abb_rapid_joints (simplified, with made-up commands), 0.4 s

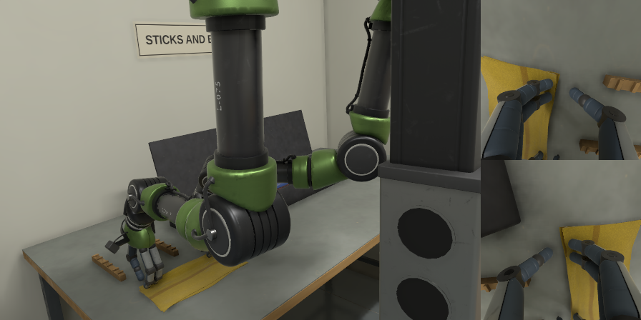R joints -32 5 85 -24 -56 -141, 501 -7 821, 0 -1 -100, -100 0 0, 24, tips 0 -21 146, 12 20 146, -12 20 147. L joints -7 -4 95 -9 -51 -166, 501 185 821, 0 0 -100, 100 7 0, 25, tips 0 22 145, 12 -20 146, -12 -20 146. Torso joints 716. Base. Camera -285 559 1295, 72 -65 -24, -68 -72 -8
T_ROB_R: MoveAbsJ [-31.5,4.6,84.6,-24.0,-56.2,-141.1], v10, fine, tool0;
T_ROB_R: g_MoveTo 23.9;
T_ROB_R: Set_thumb [0.0,-21.0,145.6];
T_ROB_R: Set_index [11.5,19.8,146.3];
T_ROB_R: Set_middle [-11.5,20.2,146.8];
T_ROB_L: MoveAbsJ [-6.7,-4.4,94.7,-8.8,-51.3,-166.0], v10, fine, tool0;
T_ROB_L: g_MoveTo 25.0;
T_ROB_L: Set_thumb [0.0,21.7,145.1];
T_ROB_L: Set_index [11.5,-20.3,146.4];
T_ROB_L: Set_middle [-11.5,-20.3,146.2];
Set_torso [715.6];
Set_base [0.0,0.0,0.0];

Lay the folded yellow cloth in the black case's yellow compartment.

T_ROB_R: MoveAbsJ [-31.1,5.3,83.8,-23.9,-55.9,-141.4], v20, fine, tool0;
T_ROB_R: g_MoveTo 23.6;
T_ROB_R: Set_thumb [0.0,-21.3,145.6];
T_ROB_R: Set_index [11.5,20.2,146.3];
T_ROB_R: Set_middle [-11.5,20.9,147.0];
T_ROB_L: MoveAbsJ [-6.9,-3.7,94.0,-9.9,-51.0,-164.2], v20, fine, tool0;
T_ROB_L: g_MoveTo 24.9;
T_ROB_L: Set_thumb [0.0,22.0,145.0];
T_ROB_L: Set_index [11.5,-21.2,147.0];
T_ROB_L: Set_middle [-11.5,-20.8,146.2];
Set_base [0.1,-0.1,0.0];
